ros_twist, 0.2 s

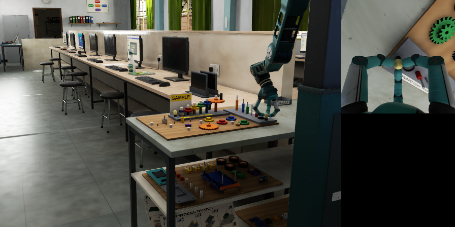R 390 -133 812, 0 0 -100, 98 20 0, 19, tips 0 -18 135, 16 9 135, -16 9 136. Base. Camera -960 968 1241, 89 -38 -24, -40 -92 0

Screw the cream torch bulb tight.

twist: {linear: {x: -0.002, y: 0.000, z: 0.000}, angular: {x: -0.01, y: 0.01, z: 2.01}}
gripper: {position: 0.019}
thumb: {thumb_x: 0.000, thumb_y: 0.000, thumb_z: 0.000}
index: {index_x: 0.000, index_y: 0.000, index_z: 0.000}
middle: {middle_x: 0.000, middle_y: 0.000, middle_z: 0.000}
cmd_vel: {linear: {x: 0.000, y: 0.000}, angular: {z: 0.00}}
